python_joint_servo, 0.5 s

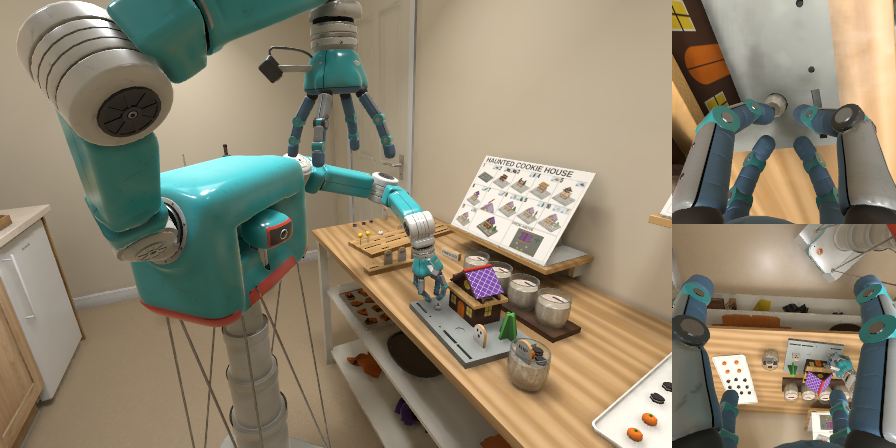R joints 131 62 -82 88 -48 110 151, 372 -194 531, 0 0 -100, 0 100 0, 126, tips 0 -73 123, 72 0 123, 0 72 123, -72 0 123. L joints 57 53 -65 105 -118 80 -49, 473 241 61, 20 2 -98, -37 -92 -10, 26, tips 0 19 123, 19 0 123, 0 -20 123, -21 0 123. Torso joints 468. Base. Camera 549 -662 598, -35 88 -33, 93 35 -5
right.servo_j([2.284, 1.076, -1.425, 1.534, -0.834, 1.923, 2.635])
right.gripper.move(0.126)
right.move_thumb(0.000, -0.073, 0.123)
right.move_index(0.072, 0.000, 0.123)
right.move_middle(0.000, 0.072, 0.123)
right.move_ring(-0.072, 0.000, 0.123)
left.servo_j([0.987, 0.927, -1.134, 1.839, -2.068, 1.401, -0.863])
left.gripper.move(0.026)
left.move_thumb(0.000, 0.019, 0.123)
left.move_index(0.019, 0.000, 0.123)
left.move_middle(0.000, -0.020, 0.123)
left.move_ring(-0.021, 0.000, 0.123)
torso.move(0.468)
base.move(0.000, 0.000, 0.000)

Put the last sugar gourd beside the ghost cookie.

left.servo_j([0.999, 1.153, -1.001, 1.952, -1.879, 1.461, -0.810])
left.gripper.move(0.027)
left.move_thumb(0.000, 0.020, 0.123)
left.move_index(0.020, 0.000, 0.123)
